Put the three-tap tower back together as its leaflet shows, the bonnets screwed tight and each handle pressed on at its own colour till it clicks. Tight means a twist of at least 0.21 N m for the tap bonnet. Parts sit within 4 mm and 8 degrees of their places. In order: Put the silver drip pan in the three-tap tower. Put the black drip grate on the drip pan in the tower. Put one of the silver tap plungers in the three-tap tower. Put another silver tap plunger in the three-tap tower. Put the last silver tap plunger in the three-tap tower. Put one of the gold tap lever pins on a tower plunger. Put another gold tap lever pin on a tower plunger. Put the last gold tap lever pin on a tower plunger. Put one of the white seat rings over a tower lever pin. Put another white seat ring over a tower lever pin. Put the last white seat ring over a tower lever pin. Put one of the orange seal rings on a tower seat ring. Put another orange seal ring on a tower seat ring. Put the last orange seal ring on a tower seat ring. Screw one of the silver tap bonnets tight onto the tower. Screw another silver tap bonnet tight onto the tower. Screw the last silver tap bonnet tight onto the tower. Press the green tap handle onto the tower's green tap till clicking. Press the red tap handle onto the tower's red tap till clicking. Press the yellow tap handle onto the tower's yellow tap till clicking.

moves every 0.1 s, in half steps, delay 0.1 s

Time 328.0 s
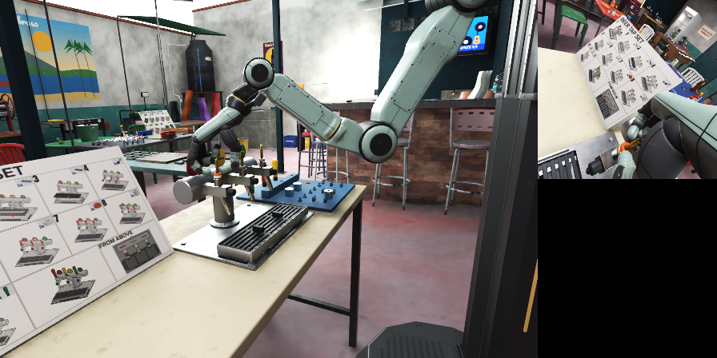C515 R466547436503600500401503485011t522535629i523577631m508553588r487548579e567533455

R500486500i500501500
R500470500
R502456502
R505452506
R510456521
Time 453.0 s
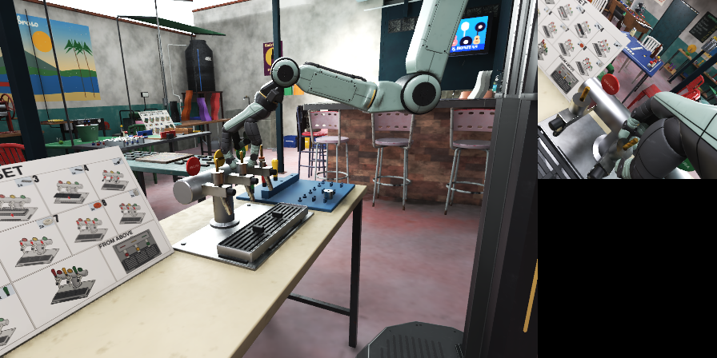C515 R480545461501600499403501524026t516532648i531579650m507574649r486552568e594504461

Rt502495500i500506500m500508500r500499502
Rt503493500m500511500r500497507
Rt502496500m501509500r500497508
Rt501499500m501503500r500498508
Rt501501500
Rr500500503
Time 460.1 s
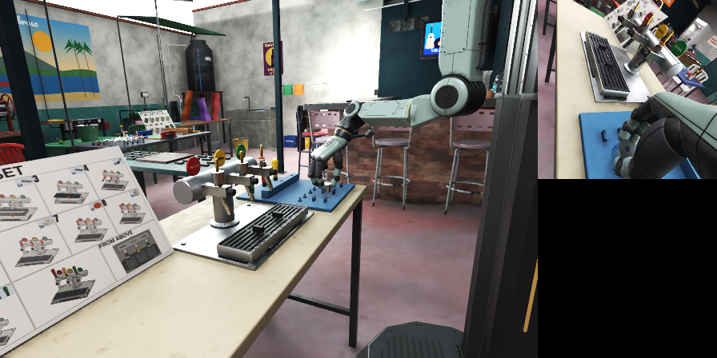C515 R547576514501600500405501469024t520534648i531576650m508578649r487550569e620506456

R443432468500476500500
R434430464498472500500
R428428463498472500500
R428428461498472500500
R428428461498472500500
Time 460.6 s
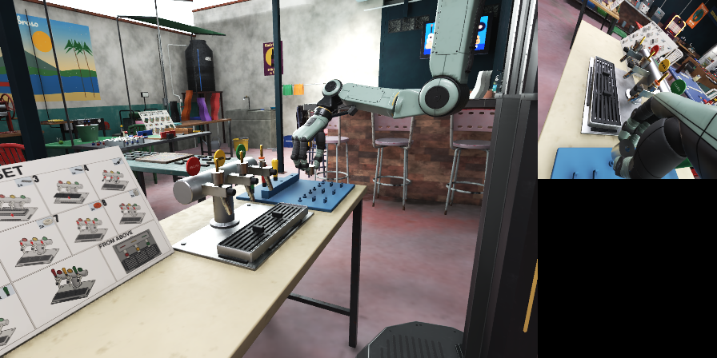C515 R530557505501600501415502447024t520534648i531576650m508578649r487551568e615506463

R428428461498472502500
R428428461498470502500
R428428461498470500500
R428426463498472500500
R428428463498472500500
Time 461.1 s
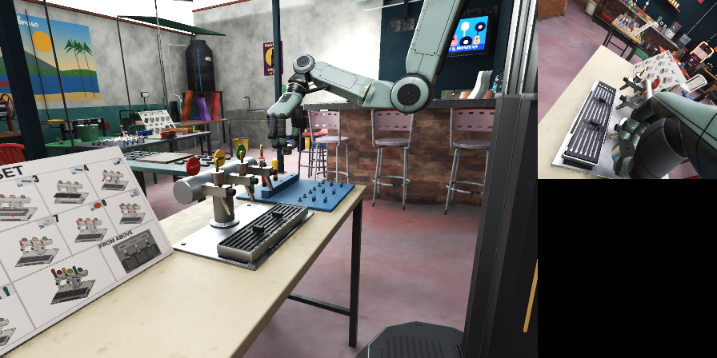C515 R511537494501600502433502426024t520534648i531576650m508578649r487551568e599504473

R432432463498474500500
R438440466498476500500
R451454473498480500500
R466472481498486500500
R481486490498492500500
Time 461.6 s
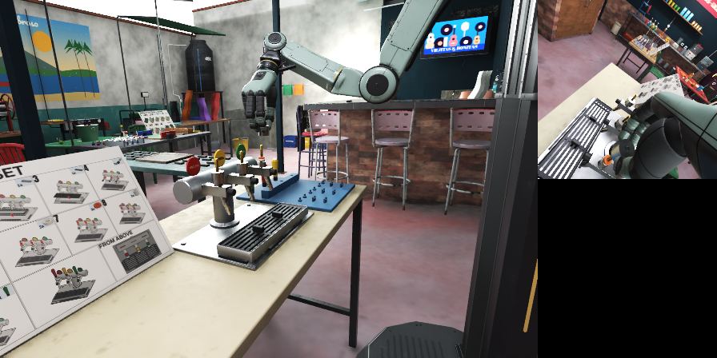C515 R495522485501600501451501413024t520534648i531576650m508578649r487551568e578497480

R494494497
hold
hold
R500500500500500502500
R500502500
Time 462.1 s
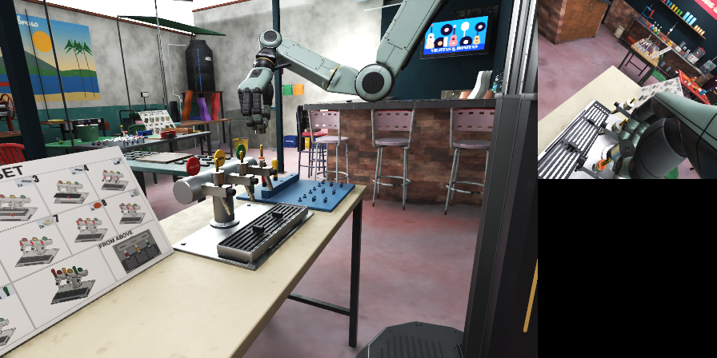C515 R493520484501600501453501412024t520534648i531576650m508578649r487551568e575495480

R500512500498500500500
R500522502
R500532502498500500500
R502538502496500500500
R502538500
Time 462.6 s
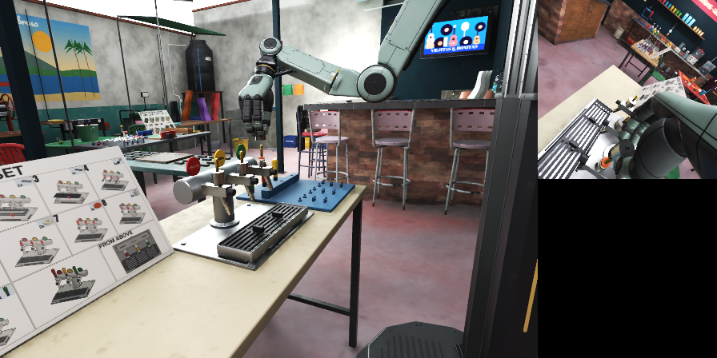C515 R493526484501600499453499412024t520534648i531576650m508578649r487551568e576496480

R500536500
R500532500
R500528500
R500522500
R500518500
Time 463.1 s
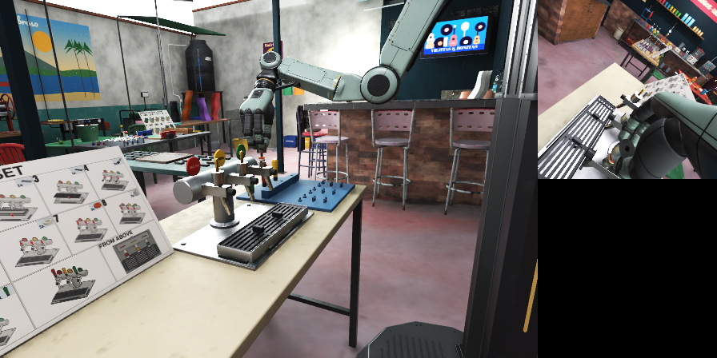C515 R493536484501600498453498412024t520534648i531576650m508578649r487551568e578497479

R500518500
R500522500
R500522500
R502518500
R502510502
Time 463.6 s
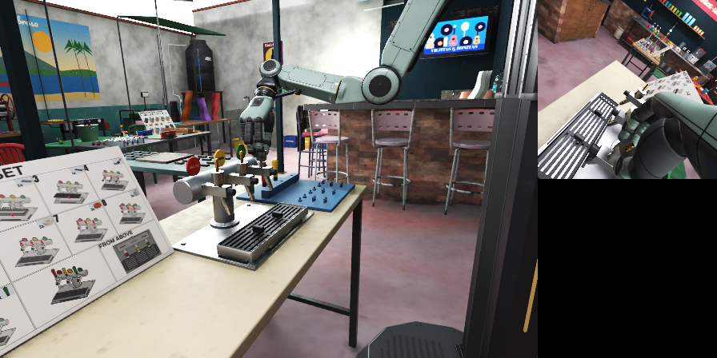C515 R493541484500600498453498412024t520534648i531576650m508578649r487551568e579498479

R502504504
R504502500
hold
R499500494
R497500494
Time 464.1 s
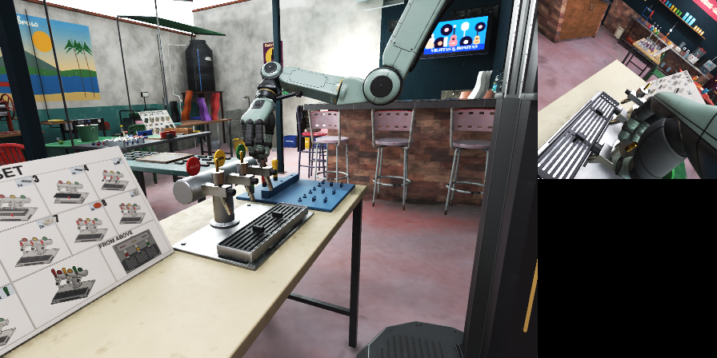C515 R494542484500600498453498412024t520534648i531576650m508578649r487551568e580498479

R496500498
R494500501
R496500502
R498500504
R500500504
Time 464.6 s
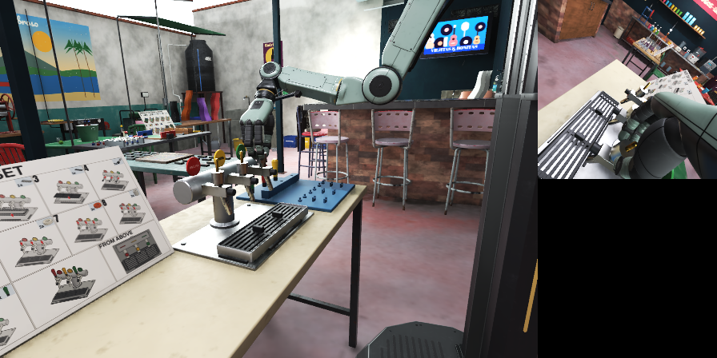C515 R493543484500600498453498412024t520534648i531576650m508578649r487551568e580498479

R504502502
R502502500
R500504498
hold
hold
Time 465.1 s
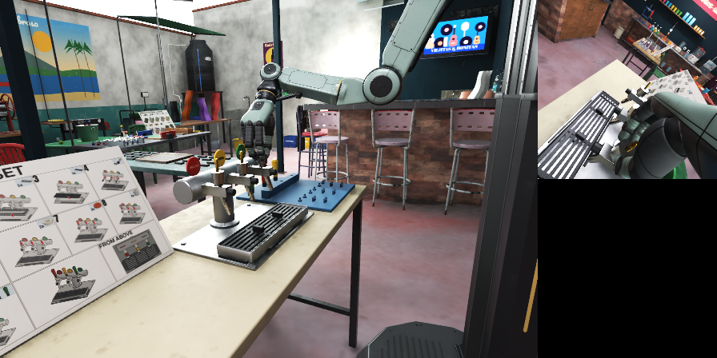C515 R493543484500600498453498412024t520534648i531576650m508578649r487551568e580498479

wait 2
Rt499508498i500496499m499496499
Rt500503500i500499500m500499500
Rt500499500i500501500m500501500
R502500498
R515500490502492500500t500499500i500501500m500501500
R529498487504484500500i500501500m500501500
R526498503502488500500t500497500i500503500m500503500
R512500523i500504500m500504500
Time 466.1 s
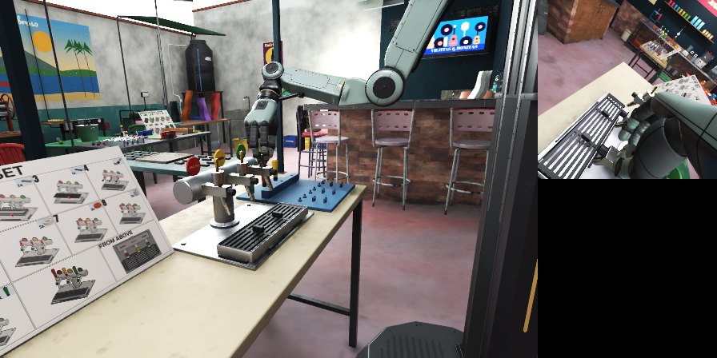C515 R497543483500600500459500409028t520532649i531578650m508581650r487551568e582499477

R491500531t500498500m500502499
R473500533
R459502528m500493498
R454502519502502500500m499489497
R458502506i497491499m500491498
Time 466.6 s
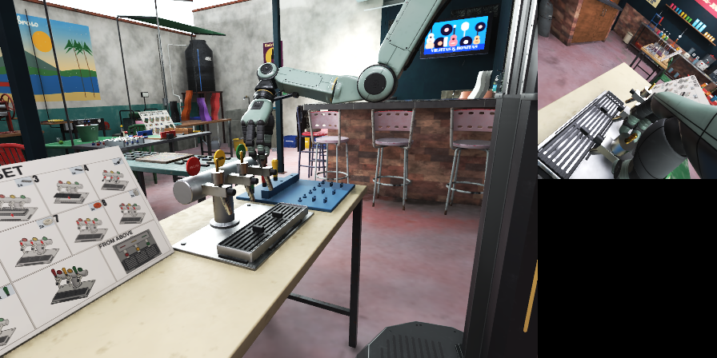C515 R492543488501600499461499408040t520529648i533590651m509586649r487551568e577496481

R467500491i497489498m500497500
R484498476i498490498m500500501
R500498464i500500499m500502501r500499503
R516500462i501504500r500499506
R529500467i501505501m500502501r500499506
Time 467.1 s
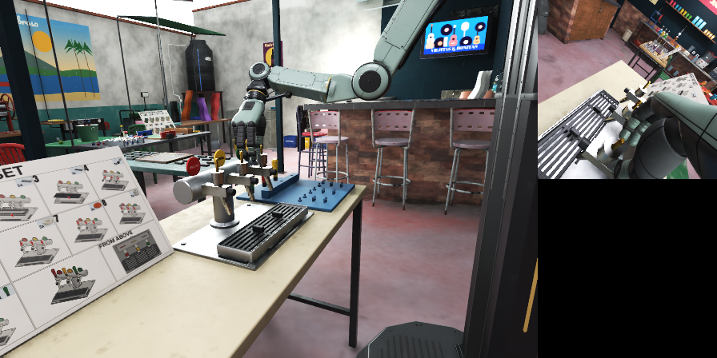C515 R487543483501600500460500408033t519528649i530579649m509582649r487551570e573494480

R540500478t503502500i500503501r500499506
R547502487t509507500r500499504
R544502498t511511500
R533500511t507512499
R515500527t501503500r500499501
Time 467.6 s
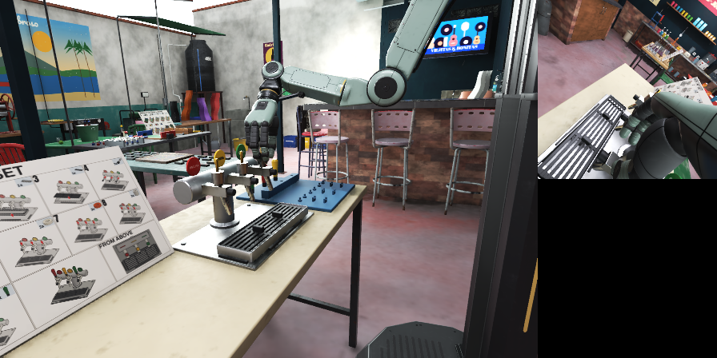C515 R497543481500600500460500408035t521529649i530584650m509583650r487549577e582499476

R500502536t498499500r500499502
R482502538t497497500
R471500533
R460500526m498492498
R455502516m498489497
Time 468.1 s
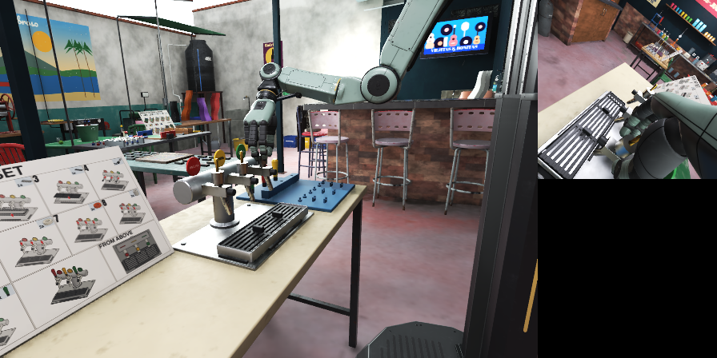C515 R495543487501600499461499408042t520529649i532588651m509591652r487548579e579497480

R458500504i499493499m499491498
R467500491i499491498m500499500
R483500474i499494499m501502501
R500498462i500499500
R518498460i500502500r500500501
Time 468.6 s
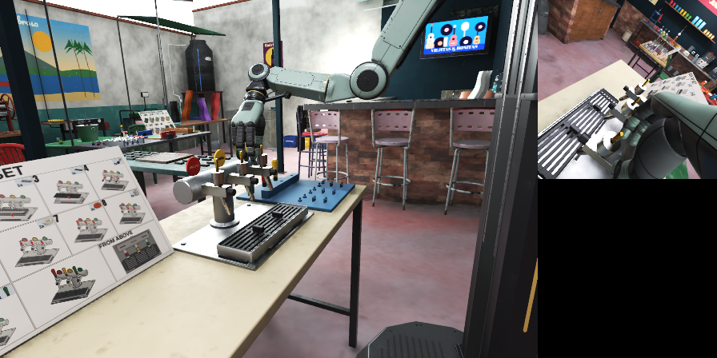C515 R487543485501600500460500409034t520529649i530581650m508583650r487548579e572494481

R529500469i500502500m500501500
R540502480
R547502487t509507500
R544502498t511511500
R533500511t507512499
